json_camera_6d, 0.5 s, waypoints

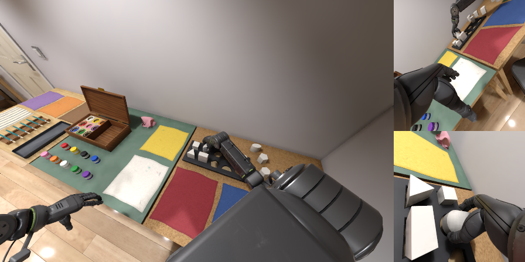R 64 104 822, 0 69 72, -40 -66 63, 46, tips 12 9 104, 20 67 105, 5 67 105, -8 35 47, -18 35 43. L -389 290 459, 0 69 72, -60 58 -55, 81, tips 13 10 103, 18 -89 104, 3 -90 105, -11 -90 102, -24 -88 86. Base. Camera 1495, 0 -69 -72
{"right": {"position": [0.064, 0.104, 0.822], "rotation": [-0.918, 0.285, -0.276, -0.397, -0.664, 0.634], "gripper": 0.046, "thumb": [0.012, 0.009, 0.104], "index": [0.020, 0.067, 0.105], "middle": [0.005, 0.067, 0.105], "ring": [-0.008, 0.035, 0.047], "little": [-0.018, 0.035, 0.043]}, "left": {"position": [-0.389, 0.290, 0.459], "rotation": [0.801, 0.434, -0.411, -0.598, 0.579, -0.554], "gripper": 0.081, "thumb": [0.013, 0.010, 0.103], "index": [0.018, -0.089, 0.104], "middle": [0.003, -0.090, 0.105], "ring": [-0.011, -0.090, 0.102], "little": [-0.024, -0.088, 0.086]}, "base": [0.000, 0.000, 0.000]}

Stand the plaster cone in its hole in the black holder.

{"right": {"position": [0.064, 0.107, 0.827], "rotation": [-0.918, 0.284, -0.276, -0.396, -0.665, 0.633], "gripper": 0.031, "thumb": [0.014, 0.025, 0.103], "index": [0.019, 0.059, 0.105], "middle": [0.005, 0.058, 0.103], "ring": [-0.008, 0.035, 0.048], "little": [-0.018, 0.035, 0.043]}, "left": {"position": [-0.388, 0.290, 0.459], "rotation": [0.801, 0.435, -0.411, -0.598, 0.578, -0.555], "gripper": 0.081, "thumb": [0.013, 0.010, 0.103], "index": [0.018, -0.089, 0.104], "middle": [0.003, -0.089, 0.105], "ring": [-0.011, -0.090, 0.102], "little": [-0.024, -0.088, 0.086]}, "base": [0.000, 0.000, 0.000]}
